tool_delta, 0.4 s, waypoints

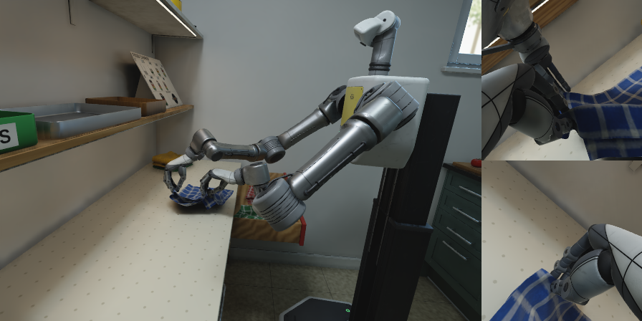R -242 412 1020, -2 100 0, -100 -2 -6, 0, tips 17 41 134, 25 56 135, 7 58 136, -11 51 132. L -107 412 1007, -53 84 12, 81 54 -20, 0, tips 18 -44 133, 24 -59 135, 6 -61 135, -11 -56 131. Base. Camera 1313, 2 26 97, 100 -7 0

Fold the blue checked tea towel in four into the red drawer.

R499499497500500500500t501510497i498493498m500495498r500500500 L501499497500500500500t500494498i499504498m500502499r500499500 B500500500
